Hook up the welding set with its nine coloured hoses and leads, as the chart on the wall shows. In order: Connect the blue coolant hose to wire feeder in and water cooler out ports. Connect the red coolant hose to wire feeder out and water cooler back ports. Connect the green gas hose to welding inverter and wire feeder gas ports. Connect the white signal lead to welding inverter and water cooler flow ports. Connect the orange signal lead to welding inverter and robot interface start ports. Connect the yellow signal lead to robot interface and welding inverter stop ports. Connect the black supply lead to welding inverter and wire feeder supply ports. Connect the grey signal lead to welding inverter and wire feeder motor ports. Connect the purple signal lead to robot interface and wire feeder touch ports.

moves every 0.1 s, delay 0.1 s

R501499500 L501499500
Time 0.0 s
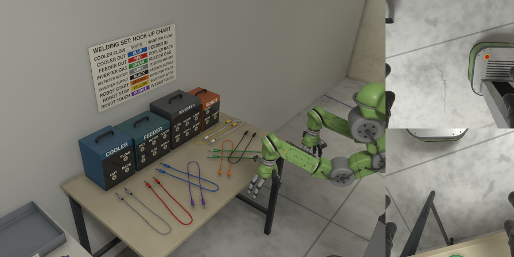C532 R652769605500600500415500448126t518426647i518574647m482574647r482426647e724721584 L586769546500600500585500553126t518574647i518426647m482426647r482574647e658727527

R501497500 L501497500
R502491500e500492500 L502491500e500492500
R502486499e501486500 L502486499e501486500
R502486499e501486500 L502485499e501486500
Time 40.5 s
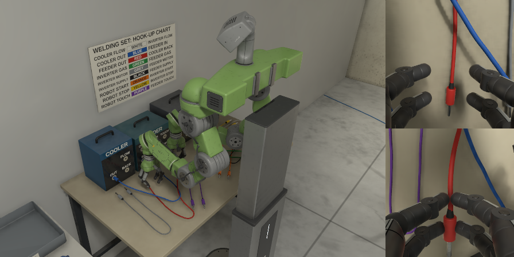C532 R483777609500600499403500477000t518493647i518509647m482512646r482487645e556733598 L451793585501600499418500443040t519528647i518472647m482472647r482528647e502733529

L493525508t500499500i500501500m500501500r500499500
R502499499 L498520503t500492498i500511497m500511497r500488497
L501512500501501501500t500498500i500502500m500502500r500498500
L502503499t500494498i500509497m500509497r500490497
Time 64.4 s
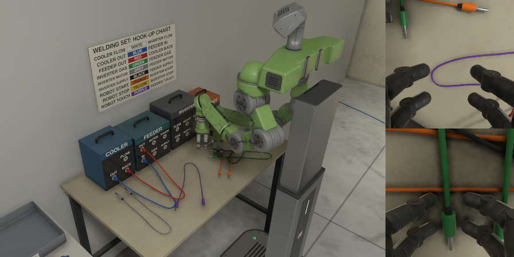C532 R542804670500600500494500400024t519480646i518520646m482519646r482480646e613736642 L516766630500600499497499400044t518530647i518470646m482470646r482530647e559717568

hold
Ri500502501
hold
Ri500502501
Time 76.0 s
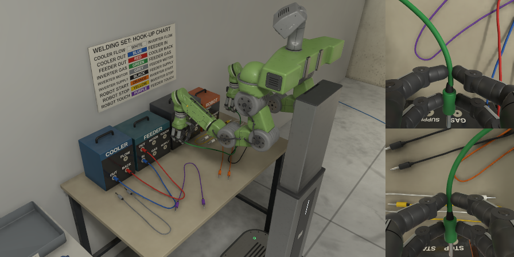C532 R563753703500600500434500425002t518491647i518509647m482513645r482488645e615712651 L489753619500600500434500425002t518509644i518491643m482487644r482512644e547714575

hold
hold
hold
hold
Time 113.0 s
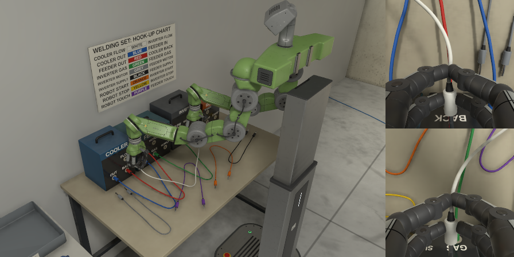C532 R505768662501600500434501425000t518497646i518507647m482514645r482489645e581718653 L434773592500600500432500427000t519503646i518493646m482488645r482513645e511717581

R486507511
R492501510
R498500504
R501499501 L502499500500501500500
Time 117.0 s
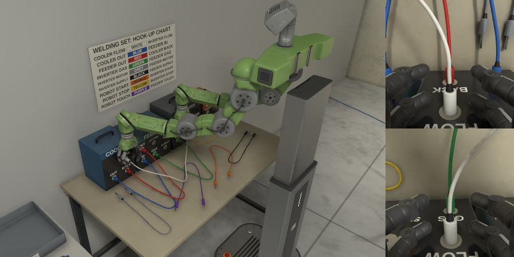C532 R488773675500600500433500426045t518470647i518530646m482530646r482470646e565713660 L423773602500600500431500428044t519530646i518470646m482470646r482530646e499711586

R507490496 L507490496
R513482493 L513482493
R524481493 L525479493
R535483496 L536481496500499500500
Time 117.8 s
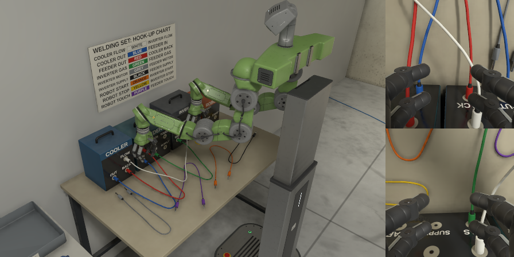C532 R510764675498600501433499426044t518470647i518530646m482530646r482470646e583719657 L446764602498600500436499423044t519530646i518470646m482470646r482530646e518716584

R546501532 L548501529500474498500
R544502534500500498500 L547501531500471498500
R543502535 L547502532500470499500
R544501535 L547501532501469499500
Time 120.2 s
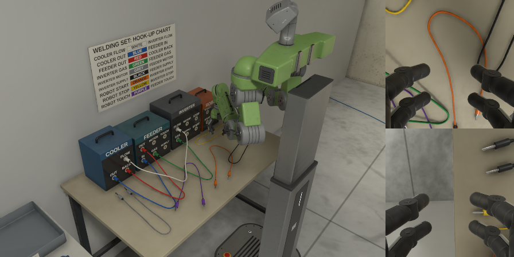C532 R608766750499600500433500426044t518470647i518530646m482530646r482470646e620718676 L540766663500600499598500481044t519530646i518470646m482470646r482530646e556716589

L500500499
B499501500
B492503500
B479508500
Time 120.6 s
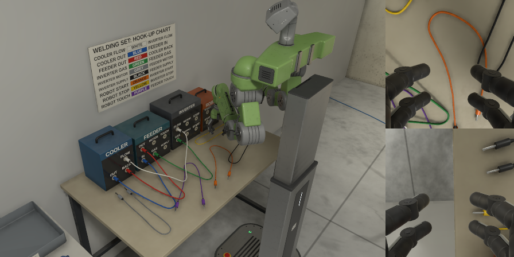C532 R608766750500600500433500426044t518470647i518530646m482530646r482470646e620718675 L540766663500600500598500481044t519530646i518470646m482470646r482530646e556716589

B464513500
B453517500
B448519500
B449519499
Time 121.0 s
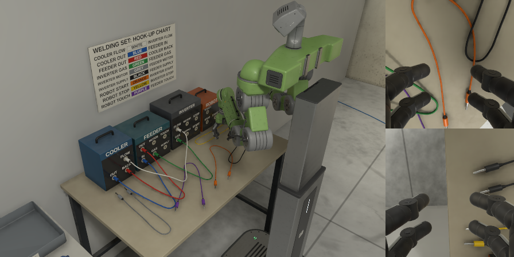C532 R616766735500600500433500426044t518470647i518530646m482530646r482470646e627718662 L548766648500600500598500481044t519530646i518470646m482470646r482530646e563716575

B455517499
B467512500
B482507500
hold
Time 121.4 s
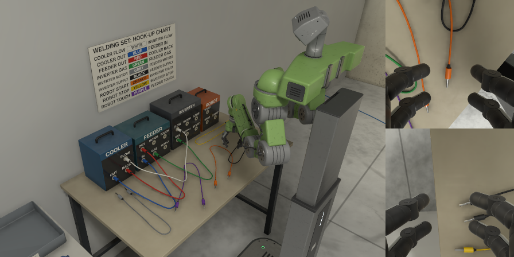C532 R626765717499600501433500426044t518470647i518530646m482530646r482470646e637718645 L558765629500600501598501481044t519530646i518470646m482470646r482530646e572716558

hold
hold
hold
hold
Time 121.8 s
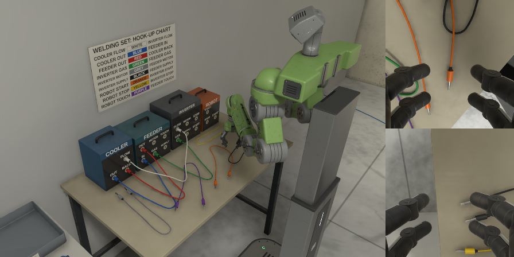C532 R624767719500600500433500426044t518470647i518530646m482530646r482470646e637718643 L556766632500600499598500481044t519530646i518470646m482470646r482530646e573716557

hold
hold
hold
hold
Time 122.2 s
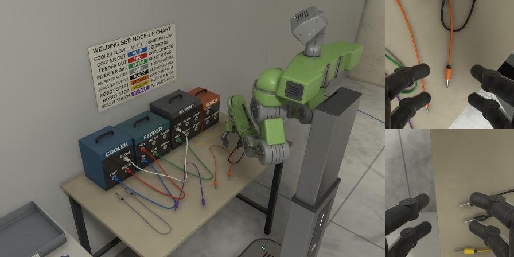C532 R625765718500600500433500426044t518470647i518530646m482530646r482470646e637718643 L557766630500600500598500481044t519530646i518470646m482470646r482530646e573716556

hold
L500512499
L500525498
L500539498
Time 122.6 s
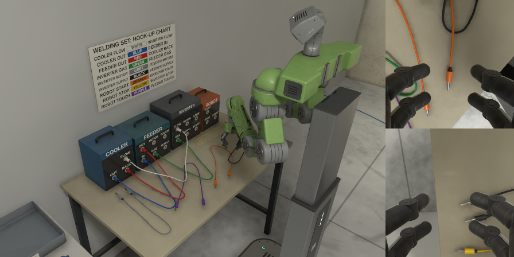C532 R625766719500600500433500426044t518470647i518530646m482530646r482470646e637718643 L557770631500600499598500481044t519530646i518470646m482470646r482530646e573717557

L499546498
L498541499
L498529500
L499515499
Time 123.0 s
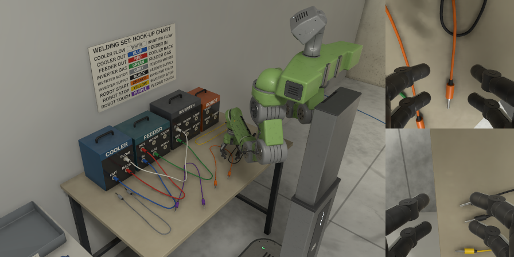C532 R625766718500600500433500426044t518470647i518530646m482530646r482470646e637718643 L556787631500600499598500481044t519530646i518470646m482470646r482530646e573724556

L500505498
L501500498
hold
hold
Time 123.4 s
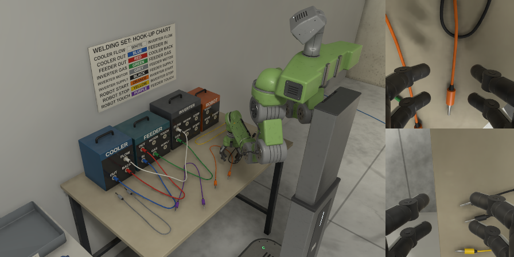C532 R625766718500600500433500426044t518470647i518530646m482530646r482470646e637718643 L556789631500600500598500481044t519530646i518470646m482470646r482530646e573725556

hold
L499509489501502500500t500495500i500505500m500505500r500495500
L499518480502504499500
L499525476503504499500
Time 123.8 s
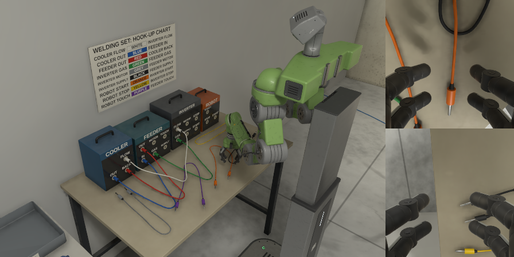C532 R625766718500600500433500426044t518470647i518530646m482530646r482470646e637718643 L556792629500600500598500479040t519528646i518472646m482472646r482528646e573726554

L499527478503503500500t500496500i500505500m500504500r500495500
L500526486t500498499i500503499r500497499
L500521494501501500500t500490497i500514496m500514496r500486496
L500512498t500497500i500503500m500504500r500497500
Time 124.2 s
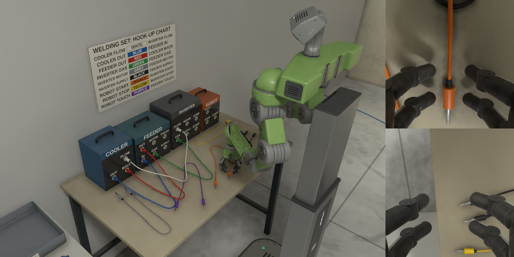C532 R625766718500600500433500426044t518470647i518530646m482530646r482470646e637718643 L556803622501600503597500476030t519523646i518477646m482476646r482523646e575730546

Lt500498501i500502501m500503501r500498501
Lt500500502i500500502m500500502r500500502
Lt500497501i500503501m500501502r500499502
Lt500496500m500502501r500498501
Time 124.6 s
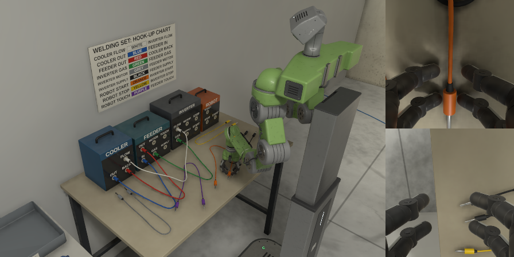C532 R625766718500600500433500426044t518470647i518530646m482530646r482470646e637718643 L555805622501600504597500475021t519519646i518482646m482484645r482517645e575730546

Lt500495500i500504500m500503501r500497501
Lt500495500i500505500m500504501r500497501
Lt500496500i500505500r500496500
Lt500495500i500505500m500499500r500501500
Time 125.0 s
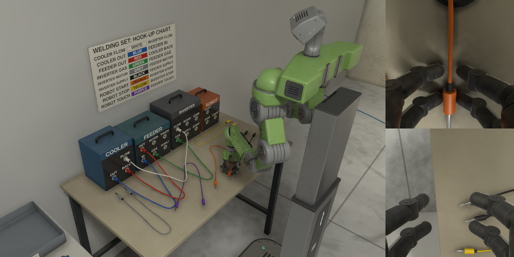C532 R625766718500600500433500426044t518470647i518530646m482530646r482470646e637718643 L555804622501600503597500475011t519513646i518487647m482485647r482515647e575730546

Lt500495500i500505500m500499500
Li500505500r500501500
Lt500495500i500505500
Lt500495500i500506500r500501501
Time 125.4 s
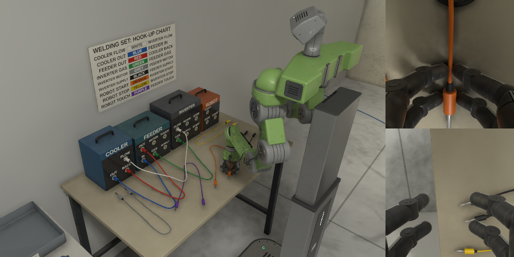C532 R625766718500600500433500426044t518470647i518530646m482530646r482470646e637718643 L555804622501600503597500475002t519509647i518491647m482485646r482515646e575730546

Lt500494500i500506500
Lt500493497i500510496m500507498r500493498
Lt500481490i500526485m500524489r500476489
Lt500471481i500540472m500537478r500463478
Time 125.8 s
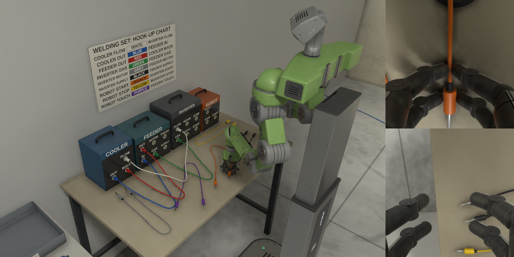C532 R625766718500600500433500426044t518470647i518530646m482530646r482470646e637718643 L555804622501600504597500475001t519509648i518491648m482486646r482515646e575730546

L500501499t500468480i500542469m500539475r500461475
L500492499499500500500m500538476r500462476
L500480499498500500500
L500470501498502501500
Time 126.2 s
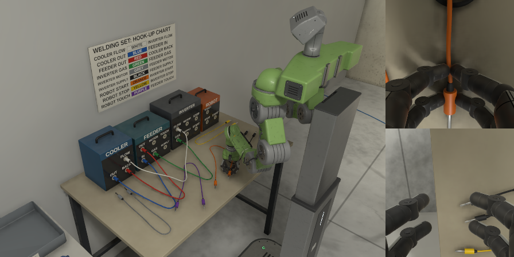C532 R625766718500600500433500426044t518470647i518530646m482530646r482470646e637718643 L555802622501600503597500475000t519507647i518492647m482488645r482513646e575730546

L500465502498506501500
L501459509498516500500e497491513
L500453515499526500500e495491519
L499450520501533501500
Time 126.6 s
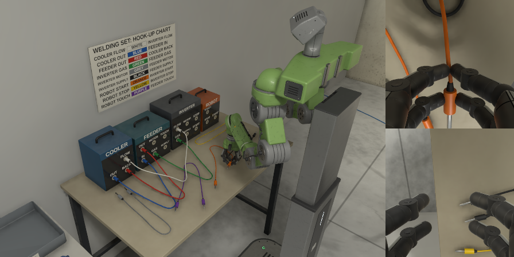C532 R625766718500600500433500426044t518470647i518530646m482530646r482470646e637718643 L556786625500600501591500459000t519507647i518492647m482488645r482513646e574726548

L499449522504536501500t499470480i500541470
L500449522507537502500
L500449521509536504500
L500449521511536505500
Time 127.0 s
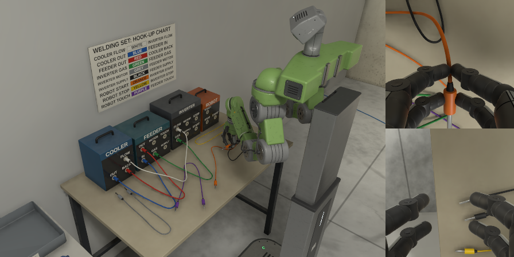C532 R625766718500600500433500426044t518470647i518530646m482530646r482470646e637718643 L555765635499600509558508419000t519508647i518493647m482488645r482513646e573721555

L500450520511536506500
L500450520511536507500e496493515
L500449521511535508500e495493518
L499449520511533510500e495492519
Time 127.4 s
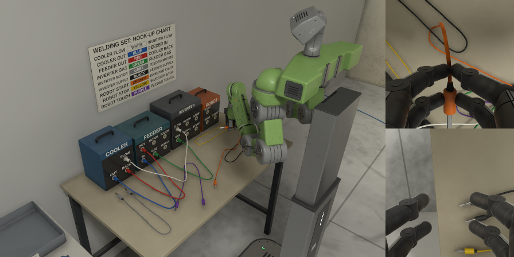C532 R625766718500600500433500426044t518470647i518530646m482530646r482470646e637718643 L555743645499597526507526404000t519507647i518493647m482488645r482513646e572718560

L499449519511531511500
L500449518511528511500
L500449517511526511500
L499449517512524512500
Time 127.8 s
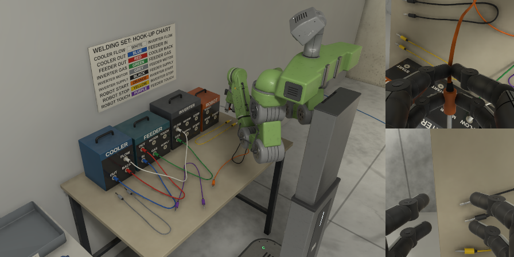C532 R625766718500600500433500426044t518470647i518530646m482530646r482470646e637718643 L555721654500591542460538417000t519507647i518494646m482488645r482513646e570714569

L499449517512522512500
L500448516512519512500t499470481
L500448515512517511500
L500448515511516511500
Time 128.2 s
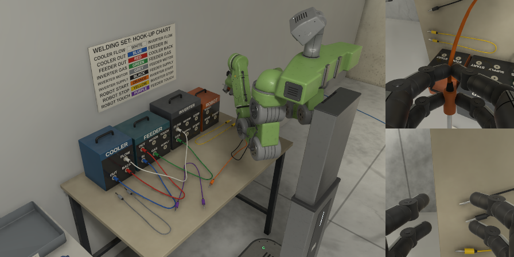C532 R625766718500600500433500426044t518470647i518530646m482530646r482470646e637718643 L555698662500582557430541442000t519507647i518494647m482488645r482513646e567707577

L499447514510514510500
L500447514509512509500
L500447513507510509500
L500447513507509509500
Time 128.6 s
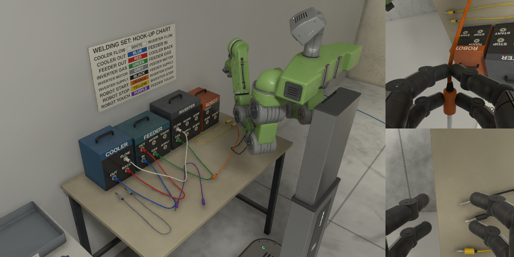C532 R625766718500600500433500426044t518470647i518530646m482530646r482470646e637718643 L555676670502574567414536463000t519507647i518494647m482488645r482513646e565696586

L500446513507509509500
L500446513507509509500
L500446512507509509500
L500447512507509509500
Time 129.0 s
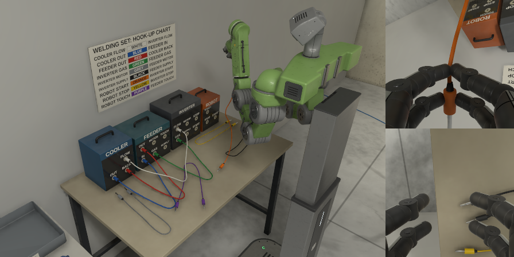C532 R625766718500600500433500426044t518470647i518530646m482530646r482470646e637718643 L555652677502568573406526478000t519507647i518494647m482488645r482513646e563680595

L500447512508508509500
L500447513508508510500
L500447513507508510500
L500447513506507510500
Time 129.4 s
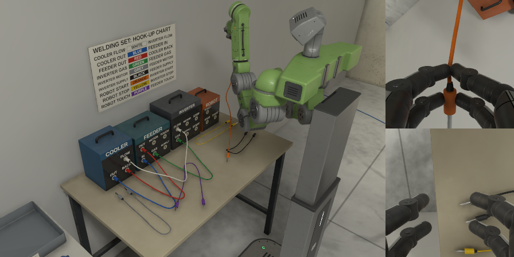C532 R625766718500600500433500426044t518470647i518530646m482530646r482470646e637718643 L555629683503561579401514493000t519507647i518494647m482488645r482513646e561664603

L500450512505506509500
L500459509503505507500
L500472505502504505500
L500485501502502503500
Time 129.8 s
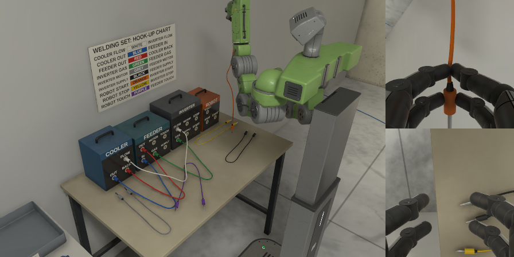C532 R625766718500600500433500426044t518470647i518530646m482530646r482470646e637718643 L555610689503558581400502503000t519506647i518494647m482488645r482513646e560646607

hold
hold
hold
hold
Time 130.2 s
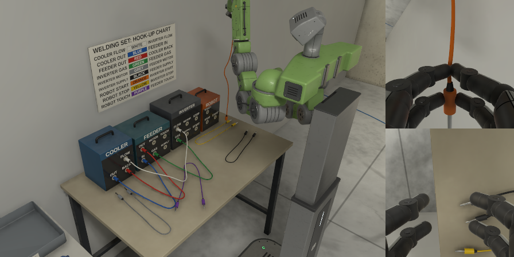C532 R625766718500600500433500426044t518470647i518530646m482530646r482470646e637718643 L555608689503557582400500504000t519506647i518494647m482488645r482513646e560643608

hold
hold
L500500497
hold
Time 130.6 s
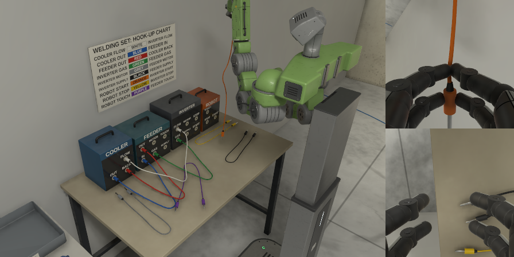C532 R625766718500600500433500426044t518470647i518530646m482530646r482470646e637718643 L555608689503557582400500504000t520506647i518494647m482488645r482513646e560643608

hold
hold
hold
hold
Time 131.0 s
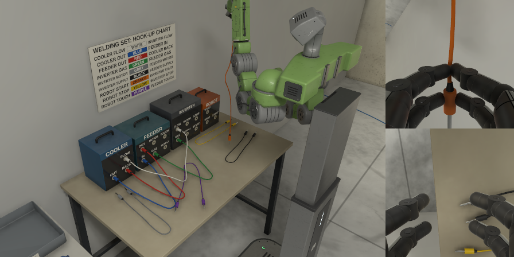C532 R625766718500600500433500426044t518470647i518530646m482530646r482470646e637718643 L555608689503557582400500504000t520506647i518494647m482488645r482513646e560643608

hold
hold
hold
hold
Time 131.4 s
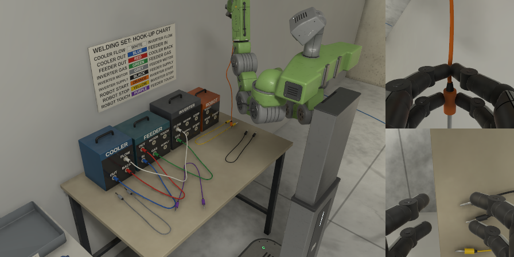C532 R625766718500600500433500426044t518470647i518530646m482530646r482470646e637718643 L555608689503557582400500504000t520506647i518494647m482488645r482513646e560643608

hold
hold
hold
hold
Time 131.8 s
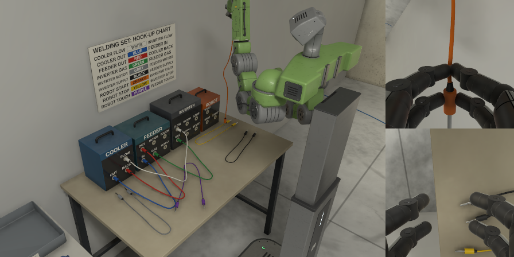C532 R625766718500600500433500426044t518470647i518530646m482530646r482470646e637718643 L555608689503557582400500504000t520506647i518494647m482488645r482513646e560643608

hold
hold
hold
hold
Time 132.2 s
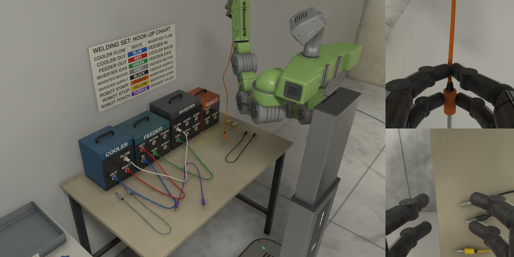C532 R625766718500600500433500426044t518470647i518530646m482530646r482470646e637718643 L555608689503557582400500504000t520506647i518494647m482488645r482513646e560643608

hold
hold
hold
hold
